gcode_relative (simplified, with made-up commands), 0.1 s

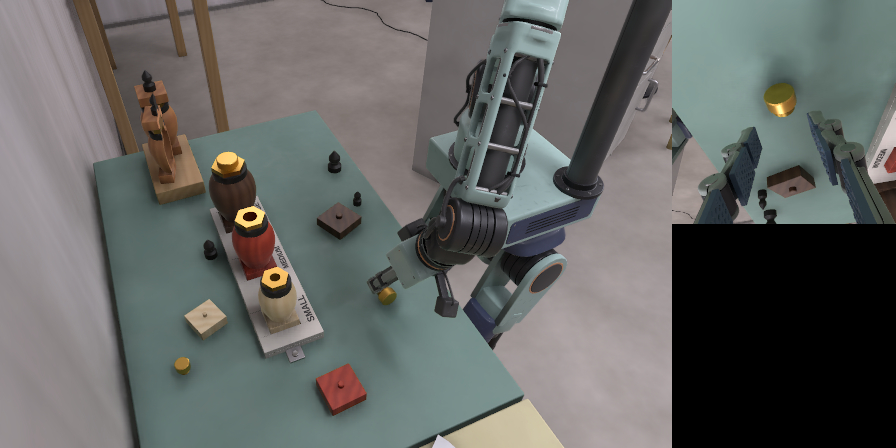R 321 157 973, 7 -50 -86, 99 14 -1, 48. Base. Camera 633 652 1673, -28 -65 -70, -92 40 0

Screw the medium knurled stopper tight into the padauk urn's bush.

G91 G1 X-0.8 Y1.7 Z0.9 A-3.9 B-0.6 C0.0 S48.3
